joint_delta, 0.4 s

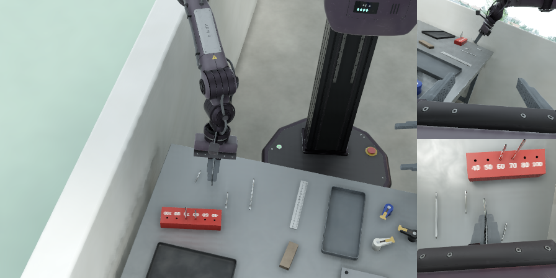R joints 100 71 -117 93 -55 -8 -71, 533 -432 60, 32 -6 -95, 2 -100 7, 3. L joints 47 63 -82 100 -11 48 -120, 438 79 111, 3 -99 -11, -97 -6 25, 110. Torso joints 729. Camera 1531 -391 1437, -63 -3 -77, -6 100 1

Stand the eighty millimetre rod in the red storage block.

R469580505524703439427497
